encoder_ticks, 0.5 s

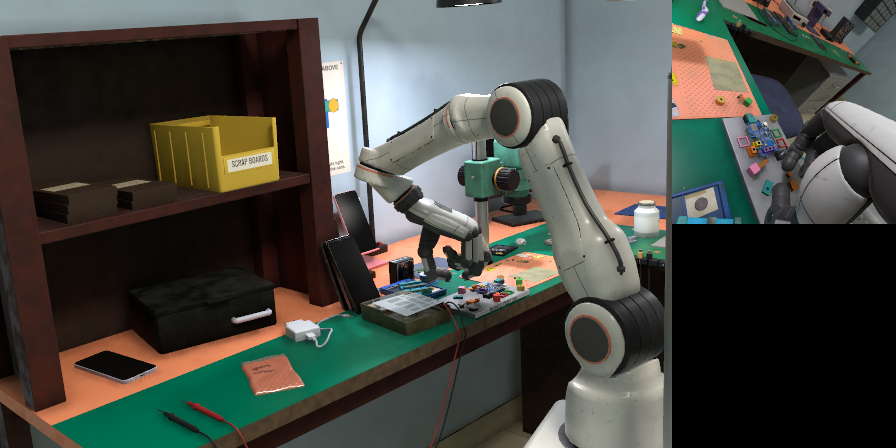R joints 24 21 91 -68 118 97, 446 -310 49, -4 -2 -100, -92 -40 5, 7, tips 25 46 155, 25 87 157, 9 62 106, -14 57 93, -30 55 85. Torso joints 269. Camera -201 1183 560, 52 -83 -22, -86 -51 -8
2327,2291,3084,1272,3388,3150,7,25,46,155,25,87,157,9,62,106,-14,57,93,-30,55,85,269

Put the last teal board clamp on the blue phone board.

2328,2315,3108,1308,3329,3208,8,25,46,155,25,87,157,9,62,106,-14,58,93,-30,55,85,269
